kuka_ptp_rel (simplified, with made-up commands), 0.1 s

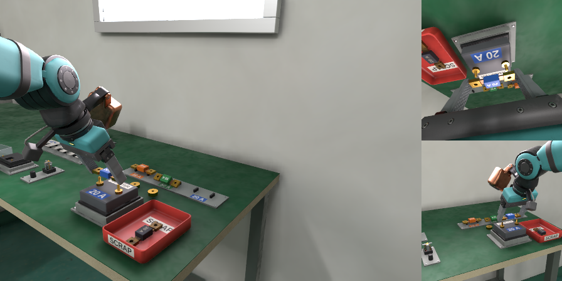R joints -1 -8 118 -11 45 24, 649 -23 95, 43 -14 -89, 29 96 0, 83. Camera 163 -385 359, 92 24 -31, 27 -96 4

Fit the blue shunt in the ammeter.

PTP_REL {A1 -0.04, A2 0.10, A3 0.30, A4 -0.23, A5 -0.30, A6 0.48}
GRIP(73.2)
